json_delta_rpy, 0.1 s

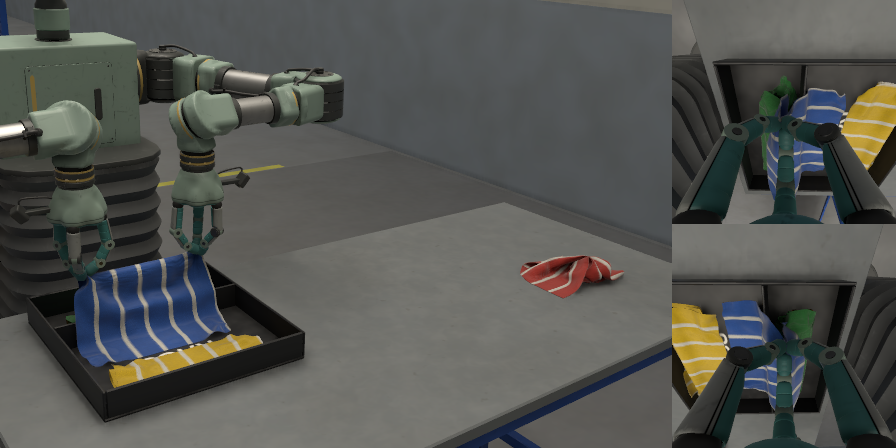R 400 -102 124, -2 0 -100, -87 50 1, 2, tips 0 -5 146, 6 7 146, -10 6 143. L 399 111 122, -2 0 -100, 87 50 -1, 0, tips 0 4 146, 6 -8 146, -7 -1 141. Base. Camera 1595 -492 655, -75 57 -34, 59 80 4

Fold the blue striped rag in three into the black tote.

{"right": {"position": {"x": 0.4, "y": 0.1, "z": -4.5}, "rotation": {"roll": 0.0, "pitch": 0.5, "yaw": -0.1}, "grip": 0.16}, "left": {"position": {"x": 0.9, "y": 0.1, "z": -3.4}, "rotation": {"roll": 0.0, "pitch": 0.5, "yaw": 0.0}, "grip": 0.17}}
